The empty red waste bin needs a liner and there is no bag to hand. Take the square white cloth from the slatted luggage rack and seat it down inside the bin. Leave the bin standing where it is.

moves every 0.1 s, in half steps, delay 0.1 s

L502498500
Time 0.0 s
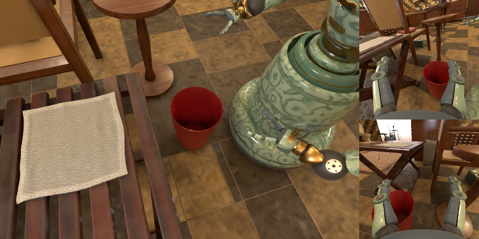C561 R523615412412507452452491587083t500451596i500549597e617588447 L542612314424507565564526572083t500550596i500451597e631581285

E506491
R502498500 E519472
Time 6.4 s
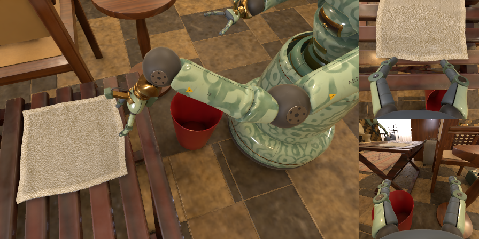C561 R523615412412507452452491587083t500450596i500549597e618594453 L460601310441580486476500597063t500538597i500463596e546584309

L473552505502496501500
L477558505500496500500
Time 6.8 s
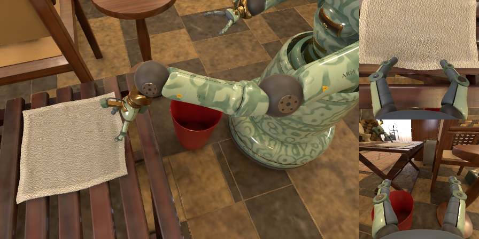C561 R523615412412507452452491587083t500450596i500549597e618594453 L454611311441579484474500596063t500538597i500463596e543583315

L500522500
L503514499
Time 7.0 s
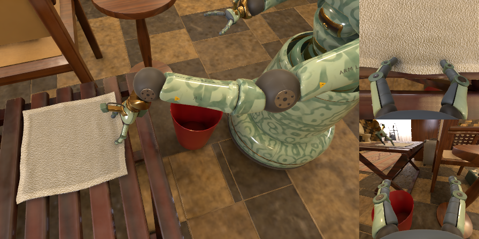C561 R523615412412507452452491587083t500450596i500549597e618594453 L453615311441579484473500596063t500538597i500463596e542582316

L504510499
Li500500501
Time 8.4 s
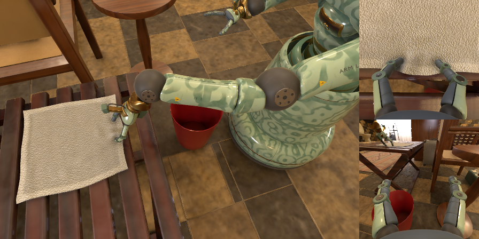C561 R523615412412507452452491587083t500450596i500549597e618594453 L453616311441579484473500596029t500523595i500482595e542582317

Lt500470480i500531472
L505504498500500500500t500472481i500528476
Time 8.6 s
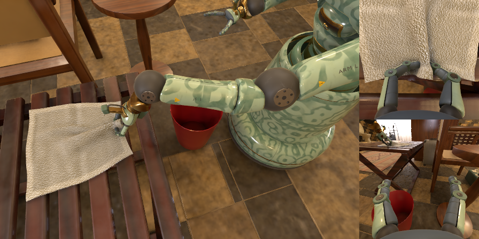C561 R523615412412507452452491587083t500450596i500549597e618594453 L453616311441579484473500596002t500511592i500498588e542582317

hold
Lt500473480i500529473
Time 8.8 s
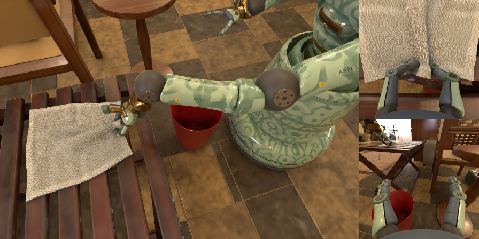C561 R523615412412507452452491587083t500450596i500549597e618594453 L453616311440579484474500596002t500510593i500497590e542583317

L503506497t500472478i500530470
Lt500471477i500530469
hold
Lt500471476i500531468
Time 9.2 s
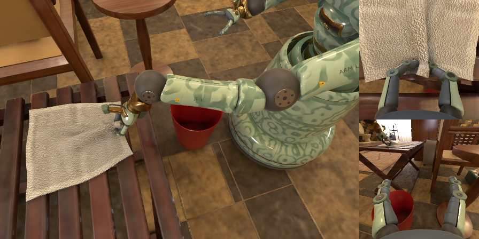C561 R523615412412507452452491587083t500450596i500549597e618594453 L453616311440579484474499596001t500510594i500497591e542583317

L505502498
L506486500
L508466503
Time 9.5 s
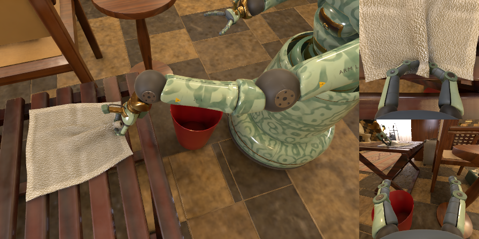C561 R523615412412507452452491587083t500450596i500549597e618594453 L453616311441579484474500596001t500510594i500497591e542583317

R503498499 L512440508500502500500
L519422513501506498500
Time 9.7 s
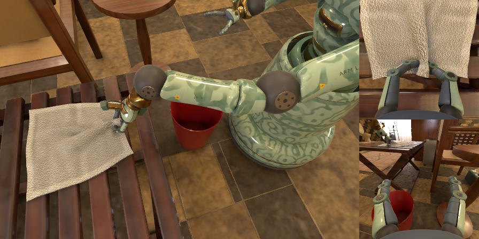C561 R523615412412507452452491587083t500450596i500549597e618594453 L454611312441579484474500596001t500510594i500497591e542583316

L528412522501510496500
L536406531502514494500
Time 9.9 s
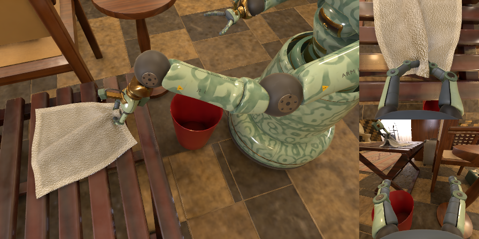C561 R523615412412507452452491587083t500450596i500549597e618594453 L456603313441580486476500597001t500510594i500498591e543582314

L543410540500518494500e499484485
L551418549500518494500e500488487
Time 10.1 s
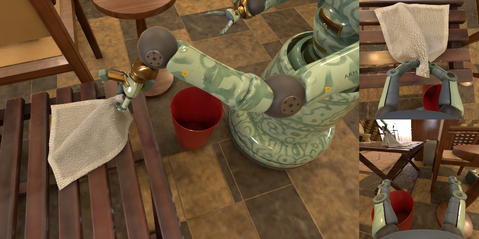C561 R523615412412507452452491587083t500450596i500549597e618594453 L460592317442581490482499598001t500510594i500498591e543582313

L561432557500518494500e502498494
L567446563500522494500
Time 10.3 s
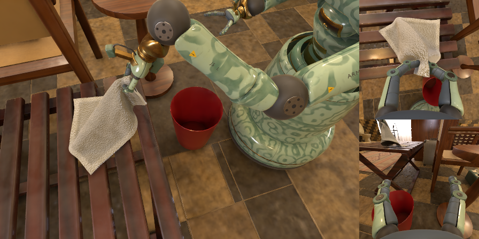C561 R523615412412507452452491587083t500450596i500549597e618594453 L466584323444582494489500599001t500510594i500498591e543580311

L572462567501522492500
L575478570501522492500
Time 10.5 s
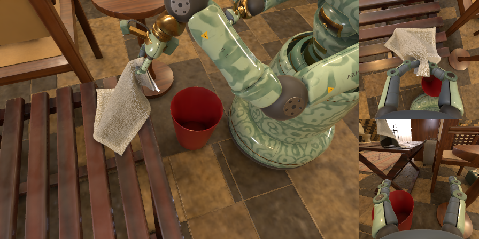C561 R523615412412507452452491587083t500450596i500549597e618594453 L473579330445584498497500600001t500510594i500498591e543581311

L577494573501522492500e506510496
L575510572501522492500e509502480
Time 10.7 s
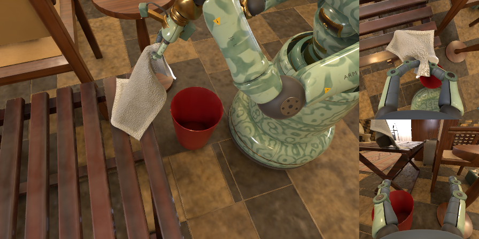C561 R523615412412507452452491587083t500450596i500549597e618594453 L482577339448585503505500600001t500510594i500498591e543583312

L573526570500522494500e510502476
L571540569498522493500e510504478
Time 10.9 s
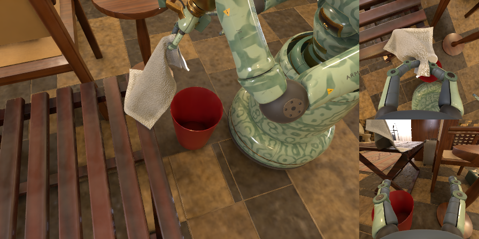C561 R523615412412507452452491587083t500450596i500549597e618594453 L490579346451587507513500599001t500510594i500498591e544583310

L567552563498520493500e509504480
L561562557500518494500e510506482
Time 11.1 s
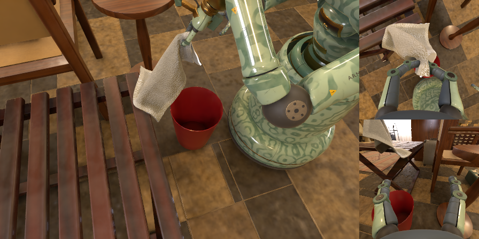C561 R523615412412507452452491587083t500450596i500549597e618594453 L497584354453588510521500598001t500510594i500498591e545583308

L555574550500516494500e515524494
L546580543500514494500e519540506
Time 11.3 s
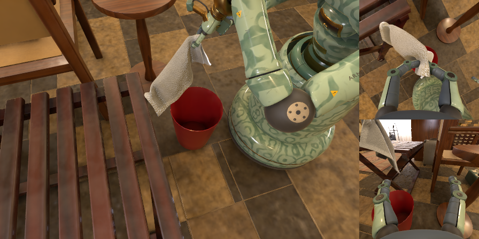C561 R523615412412507452452491587083t500450596i500549597e618594453 L504592360456589513528500596001t500510594i500498591e546584306

L536576536499512496500e521542507
L528566524499510497500
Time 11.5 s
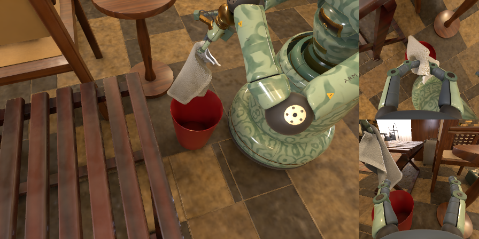C561 R523615412412507452452491587083t500450596i500549597e618594453 L508601365459590515532499595001t500510594i500498591e548588306

L518552515
L509540510500504500500
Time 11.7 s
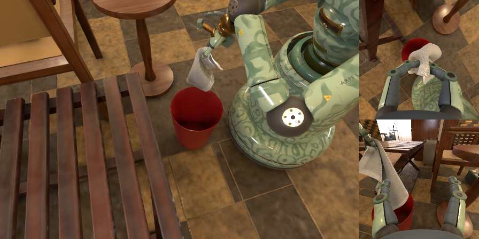C561 R523615412412507452452491587083t500450596i500549597e618594453 L511608367460590515535500594001t500510594i500498591e551592307

L505522504
hold
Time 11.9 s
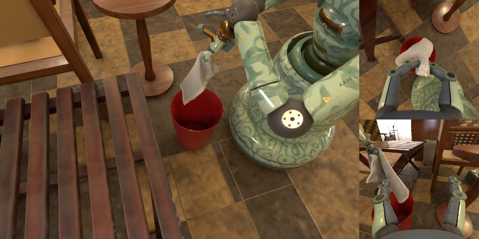C561 R523615412412507452452491587083t500450596i500549597e618594453 L511612368460590516536500593001t500510594i500498591e552594307

hold
hold
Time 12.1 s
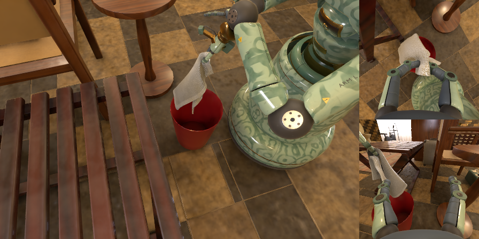C561 R523615412412507452452491587083t500450596i500549597e618594453 L512612368460590516536500593001t500510594i500498591e553595307

hold
hold
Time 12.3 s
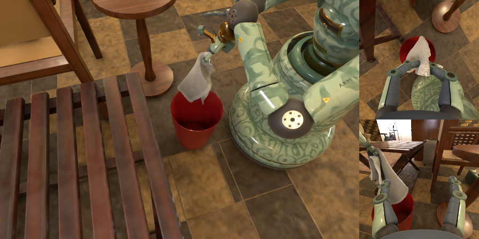C561 R523615412412507452452491587083t500450596i500549597e618594453 L512612368460590516536500593001t500510594i500498591e553595307

L500496500
hold
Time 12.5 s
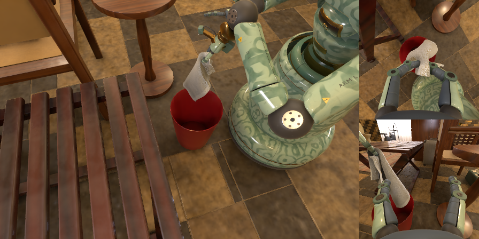C561 R523615412412507452452491587083t500450596i500549597e618594453 L512612368460590516536500593001t500510594i500498591e553595307

L500498500
hold
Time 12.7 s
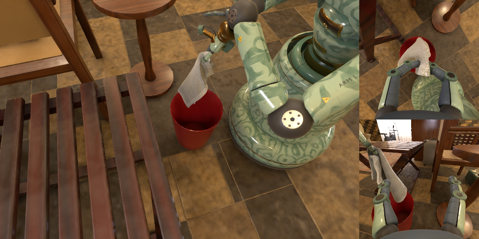C561 R523615412412507452452491587083t500450596i500549597e618594453 L511612368460590516536500593001t500510594i500498591e552595307

hold
hold
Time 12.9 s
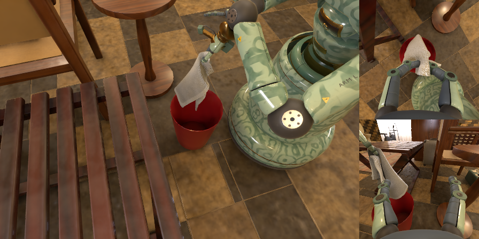C561 R523615412412507452452491587083t500450596i500549597e618594453 L511612368460590516536500593001t500510594i500498591e552595307

hold
hold
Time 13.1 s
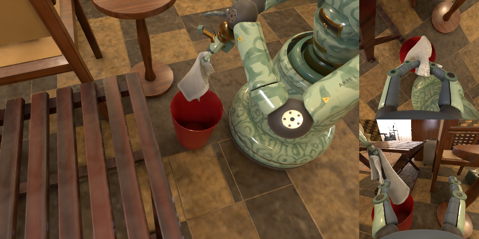C561 R523615412412507452452491587083t500450596i500549597e618594453 L511612368460590516536500593001t500510594i500498591e552595307

hold
hold
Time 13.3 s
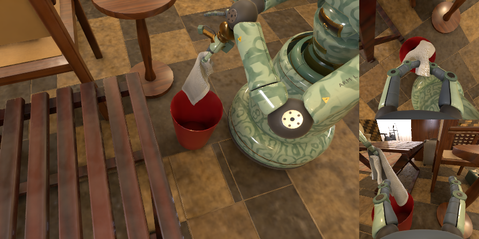C561 R523615412412507452452491587083t500450596i500549597e618594453 L511612368460590516536500593001t500510594i500498591e552595307

hold
hold
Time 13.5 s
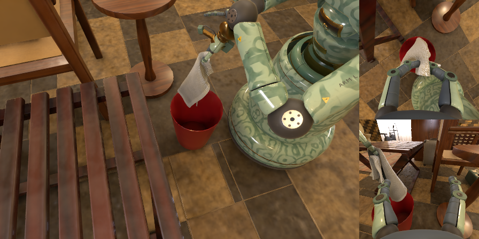C561 R523615412412507452452491587083t500450596i500549597e618594453 L511612368460590516536500593001t500510594i500498591e552595307

hold
hold
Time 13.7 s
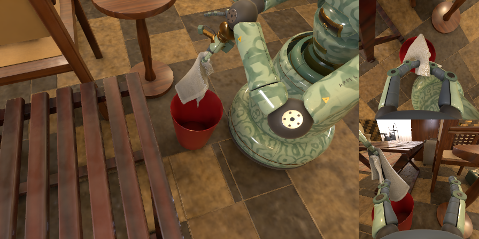C561 R523615412412507452452491587083t500450596i500549597e618594453 L511612368460590516536500593001t500510594i500498591e552595307

hold
hold
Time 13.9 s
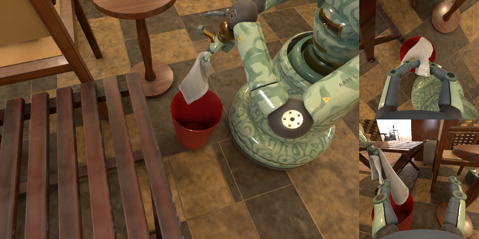C561 R523615412412507452452491587083t500450596i500549597e618594453 L511612368460590516536500593001t500510594i500498591e552595307

hold
hold
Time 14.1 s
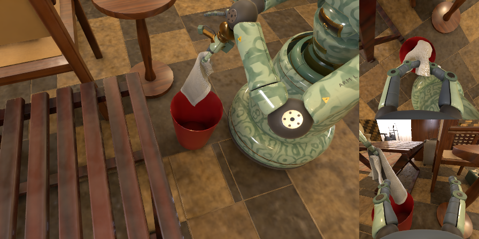C561 R523615412412507452452491587083t500450596i500549597e618594453 L511612368460590516536500593001t500510594i500498591e552595307

hold
hold
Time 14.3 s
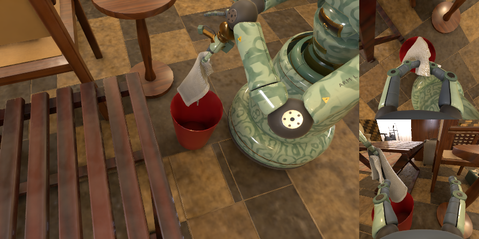C561 R523615412412507452452491587083t500450596i500549597e618594453 L511612368460590516536500593001t500510594i500498591e552595307

hold
hold
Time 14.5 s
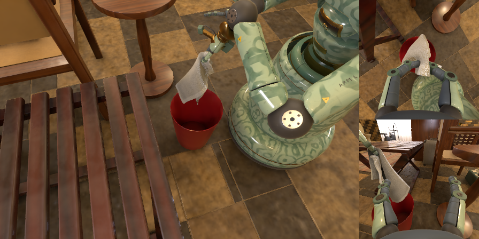C561 R523615412412507452452491587083t500450596i500549597e618594453 L511612368460590516536500593001t500510594i500498591e552595307

hold
hold
